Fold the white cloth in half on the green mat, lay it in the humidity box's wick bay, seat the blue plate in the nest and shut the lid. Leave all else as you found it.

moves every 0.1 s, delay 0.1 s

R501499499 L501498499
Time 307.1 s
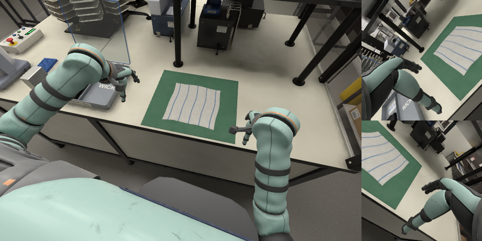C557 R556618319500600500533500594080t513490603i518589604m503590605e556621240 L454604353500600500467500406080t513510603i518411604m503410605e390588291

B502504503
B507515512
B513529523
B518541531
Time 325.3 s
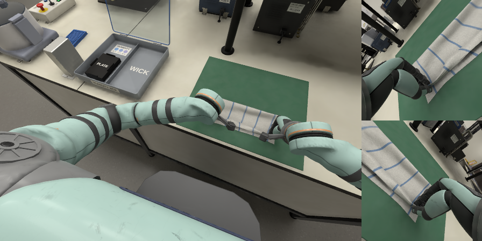C561 R574626309500600500538500592000t512525604i517537604m505536604e620583236 L525626329501600500462500408000t513475604i517463604m503464604e443601310

hold
hold
R498498497t502517495i499490495 L498499497t501483494
R497498494t502511497i500498499m499503500 L497498494t501489497i500502499m500497500
R495496488t501499500i501514502m499517502e502498497 L495496488t500501500i501486503m500484502
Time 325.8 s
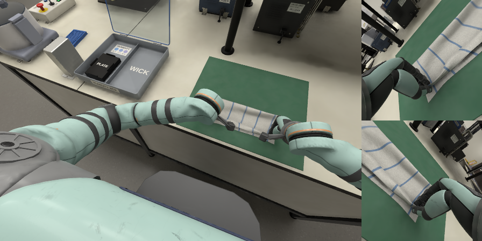C561 R574626308500600500539500592000t512525604i517537604m505537604e621584236 L525626328500600500462500408000t513475604i517463604m503464604e443602309

R493492484t500490501i501525502m499524501e503497497 L493492484t499510500i500478502m500478501
R494482488t500487501i500526501m499523500 L495482488t499513501i500477501m501480501
R498473498t500490501i500516500 L498473497t500510501m501488500
R505476514 L505476514t500504500i500491500m501492500e512491510
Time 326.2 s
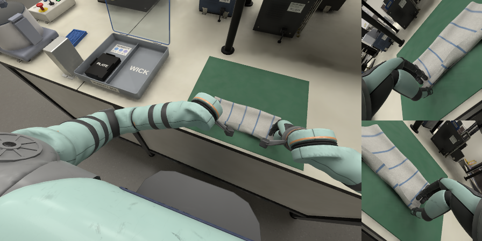C561 R572620303500600500538500592031t512517604i518561606m504561605e622580236 L523621323501600500462501408029t512483605i518442606m503442606e444604307

R512486528500499500500m500502500 L511485529500499501500i500496500e512483517
R516494538 L515494538e510480519
R517499541 L516500540
R515503536 L513504536
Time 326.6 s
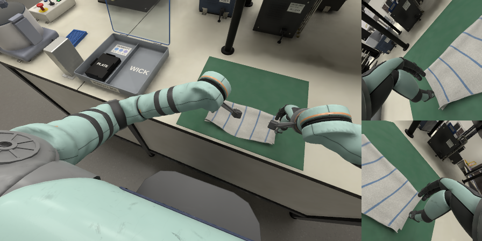C561 R577616316499600499538501593037t513514605i518564605m503564605e621577243 L528616336499600500463499407036t513485604i518436606m504436605e449596315

R511507529501499499500 L511507529
R507514518 L507514519
R503519509 L503519509
R501520503 L500520503
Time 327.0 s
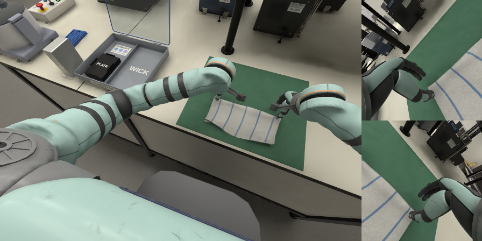C561 R582621327500600500537500593037t513514605i518564605m503564605e619580246 L533621347499600500463500407037t513485604i518436606m504436605e451594316

R500518500 L499518500
R499510499 L499510499
hold
hold
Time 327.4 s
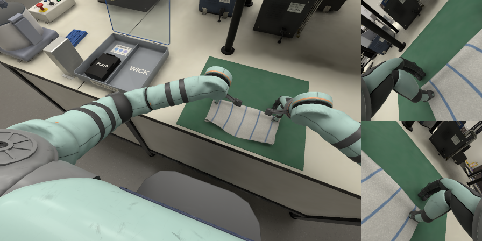C561 R583627328500600500537500593037t512515605i518564605m503564605e618582246 L533627348500600500463500407036t512485604i518436606m504436605e451595315

L499501500500499500500
hold
L499501499500500500500t501501501
Rt500503500i500497500m500497500 Lt501497501i500503500m500503500
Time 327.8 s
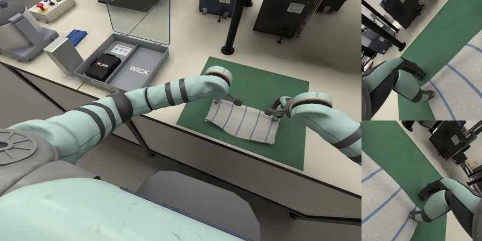C560 R583627329500600500537500593037t512515605i518564605m503564605e618582246 L533627348500600500463500407036t512485604i518436606m504436605e451595316

Rt500506500i500495500m500495500 Lt501495501i500506500m500505500
R498501498i500495500m500495500 L498501498t500495500m500505500
R498501497i500494500m500495500 L498502497t500494500i500506500m500506500
R499501497t501506500i500495500m500495500 L498502497t500494500i500506500m500506500
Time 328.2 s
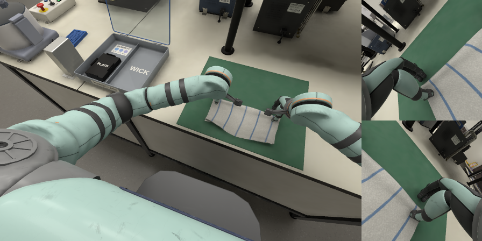C560 R582627328500600500537500593028t512518605i518559605m503559605e618583246 L533627348500600500463500407027t512481605i518442606m504442606e451595316

R499501497t501505500i500494500m500495500 Lt501494500i500506500m500506500
Rt501505500i500494500m500495500 L498502498t501494500i500506500m500506500
R498501498t500506500i500494500m500495500 L498502497t501493500i500506500m500506500
R498501497i500494500m500495500 L498502498t500493500i500506500m500506500
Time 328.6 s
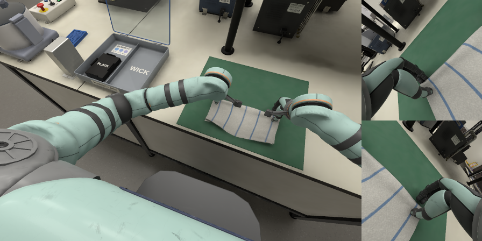C560 R582627327500600500537500593018t512522605i518552606m503553605e618583246 L533627347500600500463500407015t512477605i518449606m504449606e451596315

R499501497t501507500i500494500m500495500 L498502498t500492499i500507499m500506499
R499501498t501507500i500494500m500495500 L498502498t501496499i500507499m500506499
R499501498t501507500i500493500m500495500 L498502498i500506499m500506499
R499501497t501504499i500493499m500495500 L498502498i500507499m500505500
